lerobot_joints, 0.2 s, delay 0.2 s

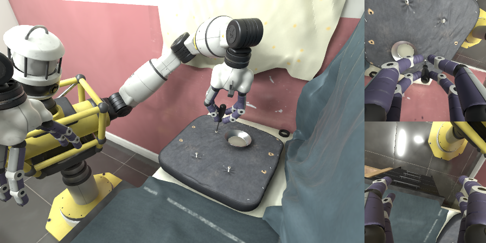R joints 128 20 -64 102 126 -115 -29, 479 -84 182, 0 0 -100, -58 81 0, 202, tips 29 -117 235, 29 116 235, -29 116 235, -29 -116 235. L joints 159 42 -130 72 -53 116 -122, 673 559 208, -16 6 -98, -79 -60 10, 11, tips 29 19 235, 29 -18 235, -29 -22 234, -29 23 234. Torso joints 187. Camera 1106 -32 672, -62 53 -58, 65 76 0
{"right_j1.pos": 128.2, "right_j2.pos": 20.1, "right_j3.pos": -63.9, "right_j4.pos": 102.4, "right_j5.pos": 126.0, "right_j6.pos": -115.4, "right_j7.pos": -28.8, "right_grip.pos": 100, "right_thumb_x.pos": 29.5, "right_thumb_y.pos": -116.6, "right_thumb_z.pos": 234.6, "right_index_x.pos": 29.5, "right_index_y.pos": 116.4, "right_index_z.pos": 234.7, "right_middle_x.pos": -29.5, "right_middle_y.pos": 116.4, "right_middle_z.pos": 234.7, "right_ring_x.pos": -29.5, "right_ring_y.pos": -116.4, "right_ring_z.pos": 234.7, "left_j1.pos": 158.8, "left_j2.pos": 41.7, "left_j3.pos": -129.5, "left_j4.pos": 72.2, "left_j5.pos": -53.0, "left_j6.pos": 116.4, "left_j7.pos": -122.0, "left_grip.pos": 6, "left_thumb_x.pos": 29.5, "left_thumb_y.pos": 18.5, "left_thumb_z.pos": 234.8, "left_index_x.pos": 29.5, "left_index_y.pos": -18.3, "left_index_z.pos": 234.8, "left_middle_x.pos": -29.5, "left_middle_y.pos": -22.0, "left_middle_z.pos": 234.1, "left_ring_x.pos": -29.5, "left_ring_y.pos": 23.2, "left_ring_z.pos": 234.1, "t1.pos": 187.2}

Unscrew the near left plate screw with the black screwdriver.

{"right_j1.pos": 128.4, "right_j2.pos": 19.9, "right_j3.pos": -63.9, "right_j4.pos": 102.1, "right_j5.pos": 126.0, "right_j6.pos": -115.5, "right_j7.pos": -28.8, "right_grip.pos": 100, "right_thumb_x.pos": 29.5, "right_thumb_y.pos": -116.6, "right_thumb_z.pos": 234.7, "right_index_x.pos": 29.5, "right_index_y.pos": 116.3, "right_index_z.pos": 234.7, "right_middle_x.pos": -29.5, "right_middle_y.pos": 116.3, "right_middle_z.pos": 234.7, "right_ring_x.pos": -29.5, "right_ring_y.pos": -116.3, "right_ring_z.pos": 234.7, "left_j1.pos": 158.7, "left_j2.pos": 43.5, "left_j3.pos": -129.2, "left_j4.pos": 73.8, "left_j5.pos": -54.7, "left_j6.pos": 114.6, "left_j7.pos": -102.5, "left_grip.pos": 6, "left_thumb_x.pos": 29.5, "left_thumb_y.pos": 19.0, "left_thumb_z.pos": 234.3, "left_index_x.pos": 29.5, "left_index_y.pos": -18.5, "left_index_z.pos": 234.9, "left_middle_x.pos": -29.5, "left_middle_y.pos": 25.5, "left_middle_z.pos": 210.7, "left_ring_x.pos": -29.5, "left_ring_y.pos": -24.8, "left_ring_z.pos": 211.2, "t1.pos": 186.0}
